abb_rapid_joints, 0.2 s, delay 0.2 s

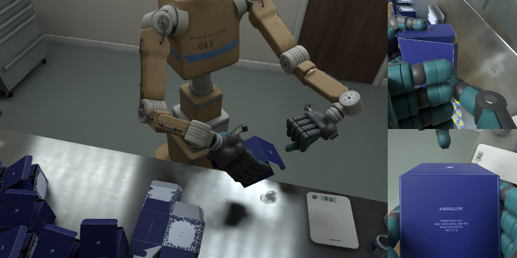R joints 32 29 88 71 -89 39, 618 -175 212, 25 70 -67, 94 -34 0, 117, tips 0 -77 180, 43 66 183, 14 66 183, -14 66 183, -43 66 183. L joints 59 11 40 72 -95 -88, 658 -4 220, -13 -83 -54, 12 53 -84, 0, tips 0 0 181, 43 -9 145, 14 -9 145, -14 -9 145, -43 -9 145. Torso joints 530. Camera 1139 -732 1125, -60 36 -72, 52 85 0
T_ROB_R: MoveAbsJ [32.0,28.7,87.6,71.2,-89.1,38.6], vmax, fine, tool0;
T_ROB_R: g_MoveTo 117.1;
T_ROB_R: Set_thumb [0.0,-77.0,180.2];
T_ROB_R: Set_index [42.7,65.9,183.4];
T_ROB_R: Set_middle [14.2,65.9,183.4];
T_ROB_R: Set_ring [-14.2,65.9,183.4];
T_ROB_R: Set_little [-42.7,65.9,183.4];
T_ROB_L: MoveAbsJ [59.3,11.4,39.7,72.0,-95.0,-87.8], vmax, fine, tool0;
T_ROB_L: g_MoveTo 0.0;
T_ROB_L: Set_thumb [0.0,0.0,180.6];
T_ROB_L: Set_index [42.7,-9.4,145.0];
T_ROB_L: Set_middle [14.2,-9.4,145.0];
T_ROB_L: Set_ring [-14.2,-9.4,145.0];
T_ROB_L: Set_little [-42.7,-9.4,145.0];
Set_torso [529.8];

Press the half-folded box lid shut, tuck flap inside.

T_ROB_R: MoveAbsJ [31.9,28.6,87.4,71.1,-89.0,38.4], vmax, fine, tool0;
T_ROB_R: g_MoveTo 102.1;
T_ROB_R: Set_thumb [0.0,-55.4,182.7];
T_ROB_R: Set_index [42.7,56.8,184.4];
T_ROB_R: Set_middle [14.2,56.2,183.7];
T_ROB_R: Set_ring [-14.2,56.2,183.7];
T_ROB_R: Set_little [-42.7,56.2,183.7];
T_ROB_L: MoveAbsJ [59.0,11.4,40.3,72.0,-95.0,-87.6], vmax, fine, tool0;
T_ROB_L: Set_thumb [0.0,0.0,180.7];
T_ROB_L: Set_index [42.7,-8.8,144.7];
T_ROB_L: Set_middle [14.2,-9.1,145.2];
T_ROB_L: Set_ring [-14.2,-9.1,145.2];
T_ROB_L: Set_little [-42.7,-9.4,144.9];
